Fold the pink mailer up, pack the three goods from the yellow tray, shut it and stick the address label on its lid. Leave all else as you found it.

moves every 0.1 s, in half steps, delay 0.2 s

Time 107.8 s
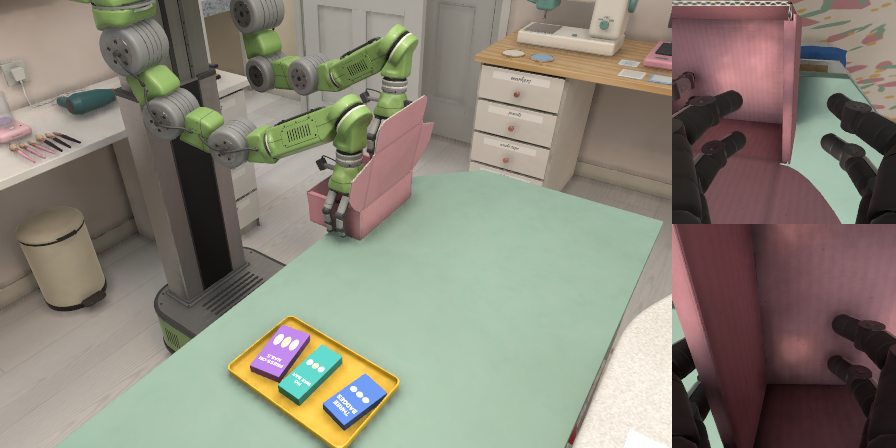C534 R503674508497600495560506580074t519455647i518545647m482545647r482455647e436636538 L529652550493599486559515579064t518540647i518460647m482460647r482540646e479620605

L552470550460464460500
Ri500505500 L561470550453464468500
L569472549445464478500
L576474545440466492500
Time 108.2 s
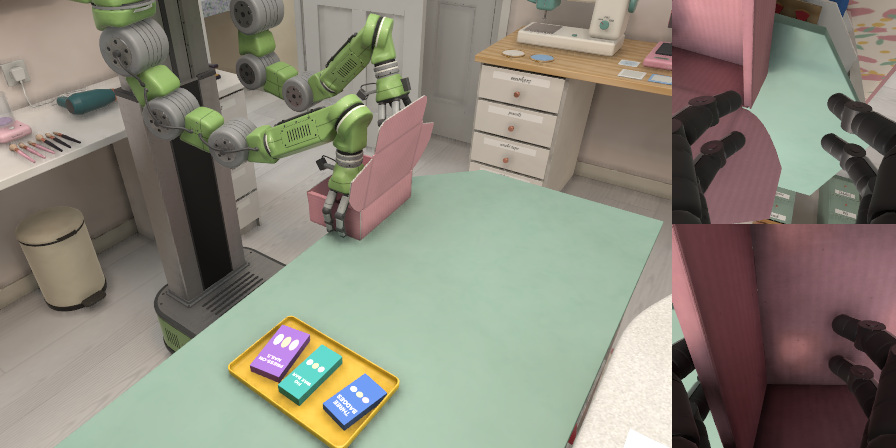C534 R503674508497600495560506580074t519455647i518545646m482546647r482455647e437636538 L539644560528589463543523587065t518540647i518460647m482460647r482540646e473635615

L579482539442470509500
L579488530443474524500
Ri500505501 L573496517450478538500
L565502506455482549500
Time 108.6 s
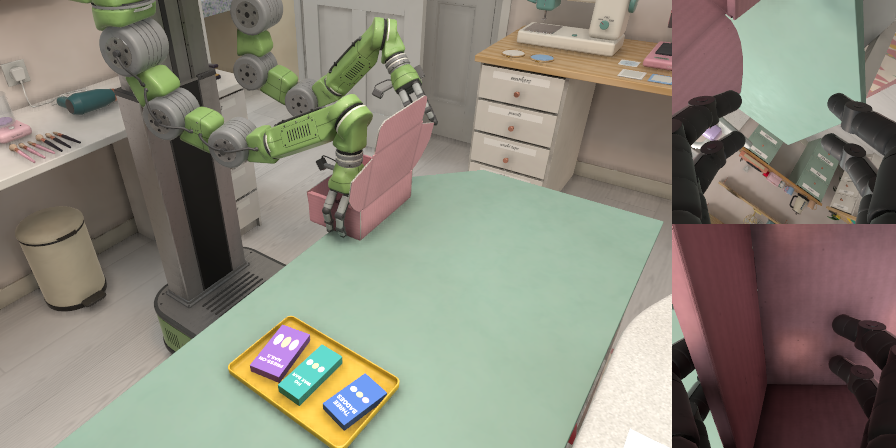C534 R503674508497600495560506580074t519455647i518545646m482546647r482455647e436637538 L555639568540569440524556579065t518541647i518460647m482460647r482540646e473645625

Ri500506501 L555506498463484556500
L546510489470484562500
L537508480478486564500
L528508475484486566500
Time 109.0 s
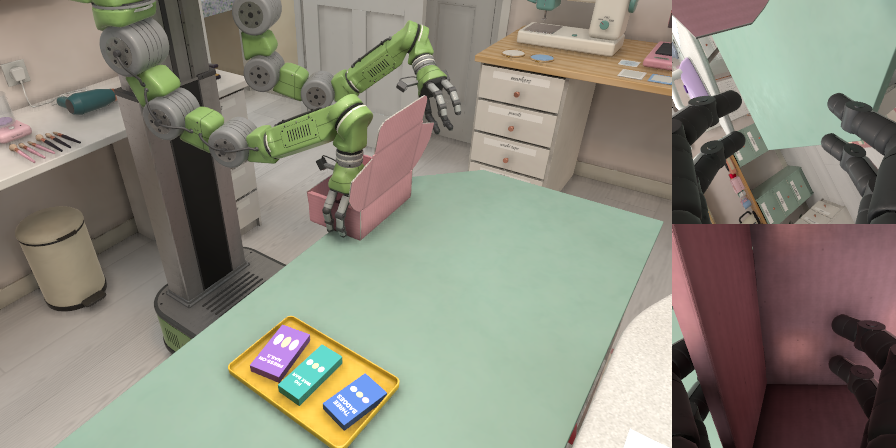C534 R503674508497600495560506580074t519455647i518544647m482546647r482455647e436636538 L568640569526560425490579560065t518541647i518460647m482460647r482540646e484641629

Ri500507501 L521508470488486566500
L514508466491486567500
L509506460493486568500
Ri500508500m500503500 L506502457498486568500
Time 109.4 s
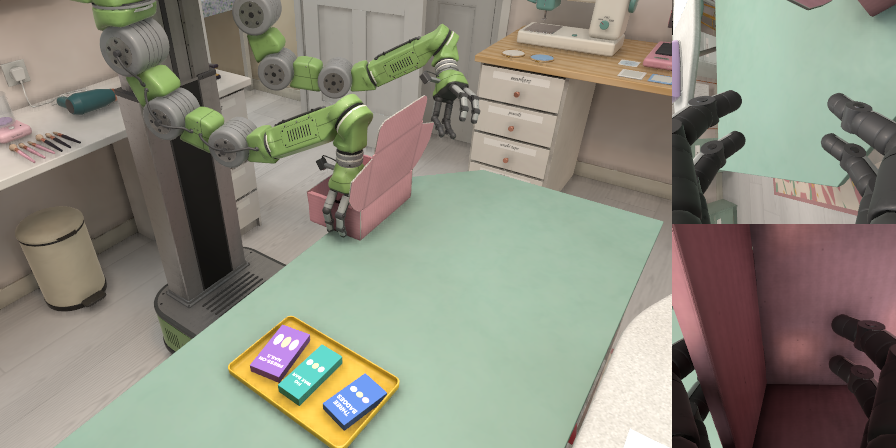C534 R503674508497600495560506580074t519455647i518544647m482546647r482455647e436636538 L573642564508559420453573549065t518541647i518460647m482460647r482540646e496631627

L502500454500486567500
L498498450502484566500
Rm500502500 L492498448503484565500e541452471
Ri500509501 L489494447505486564500e540458469
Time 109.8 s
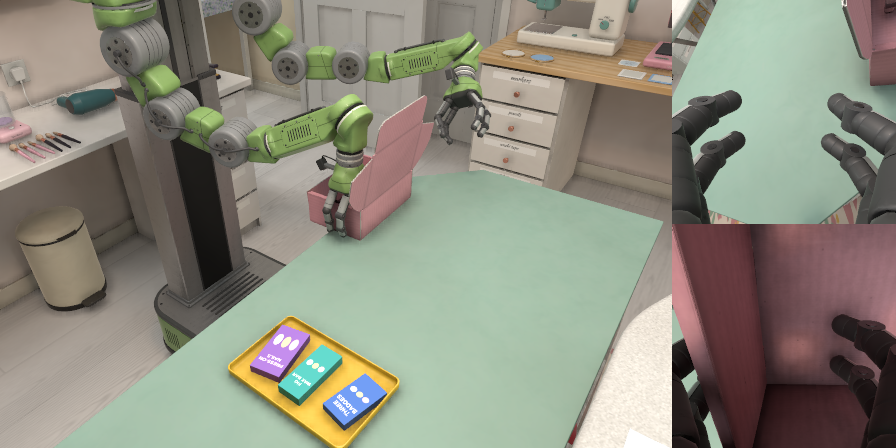C534 R503674508497600495560506580074t519455647i518544647m482546647r482455647e436636538 L574642555487555418419542541065t518541647i518460647m482460647r482540646e507619623

L487492451507488559500
L487490455507488550500
Rm500501501 L477490476503494534500
Ri500510500 L458490505500504518500
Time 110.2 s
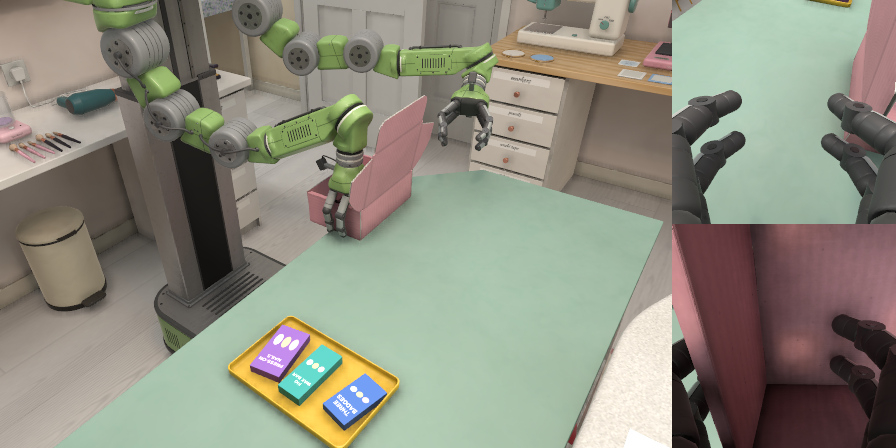C534 R503674508497600495560506580074t519455647i518544647m482547646r482455647e436637538 L572641544470547417405496532065t518541647i518460647m482460647r482540646e515609617

L442490527496510506500
L435490535493514504500
Rm500501500 L429490528491518504500
Rm500501500 L423490511489524505500
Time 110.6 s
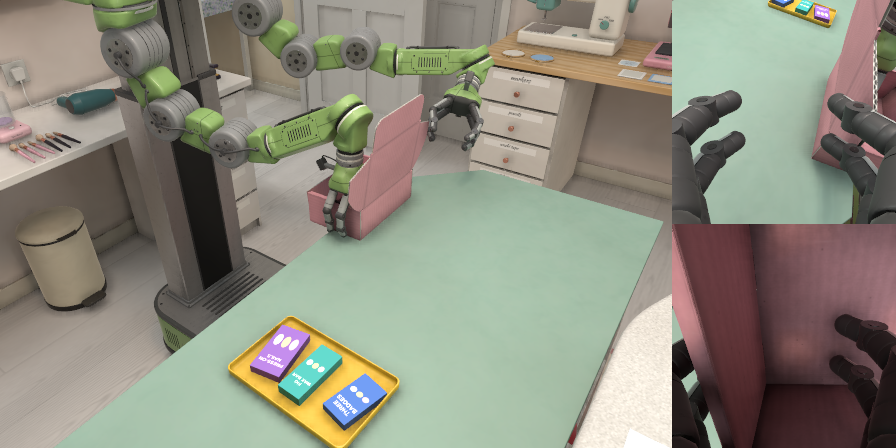C534 R503674508497600495560505580076t519455647i518547647m482546647r482455647e437637538 L564639544463544418407484533065t518541647i518460647m482460647r482540646e513607617

Ri500505500 L433492500491522504500r500503500
Ri500504500 L461496497495514503500
hold
Ri500503501 Lt500504501
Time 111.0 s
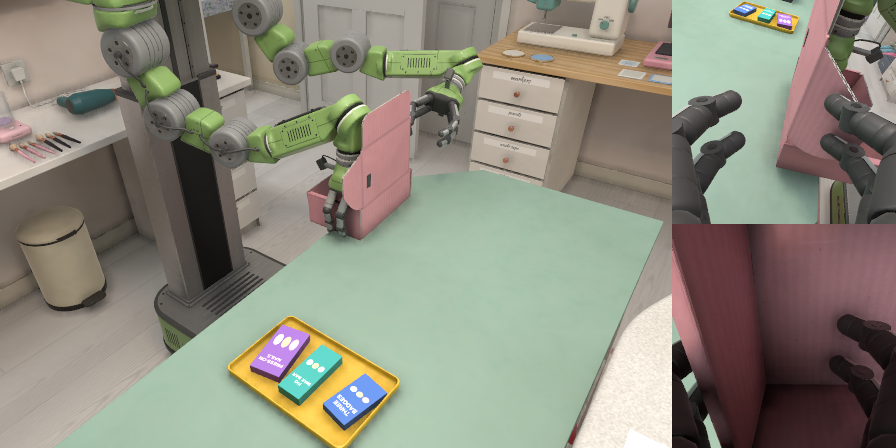C534 R503674509497600495560505580078t519455647i518549646m482546647r482455647e436637538 L550637548451537421413484547062t518537646i518460647m482460647r482540646e506609618

Ri500502501 Lt500505501r500499500
Ri500501501 L485500487498504501500t500496501i500505500m500505500r500495501e497514495
Re504504503 L464502473493508504500r500495500e488534486
Ri500500501 L455504462491510504500t500495500i500505500m500505500r500495500
